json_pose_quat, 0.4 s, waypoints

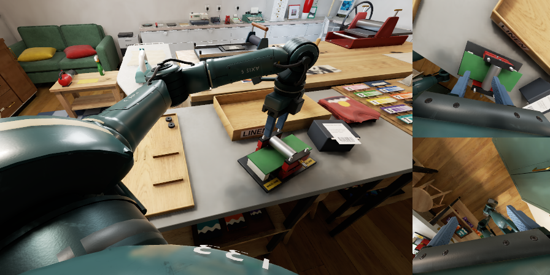R 319 -362 1093, -2 0 -100, -85 -53 1, 110. L 530 168 1000, -1 -1 -100, 99 -17 -1, 49. Base. Head 41 42. Camera 92 55 1329, 56 49 -67, 66 -75 0
{"right": {"position": [0.319, -0.362, 1.093], "rotation": [0.005, 0.874, -0.486, -0.006], "gripper": 0.110}, "left": {"position": [0.530, 0.168, 1.000], "rotation": [0.000, 0.765, 0.644, -0.005], "gripper": 0.049}, "base": [0.000, 0.000, 0.000], "head": [0.721, 0.735]}

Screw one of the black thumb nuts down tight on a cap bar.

{"left": {"position": [0.499, 0.325, 0.983], "rotation": [-0.009, 0.665, 0.747, -0.004], "gripper": 0.040}}
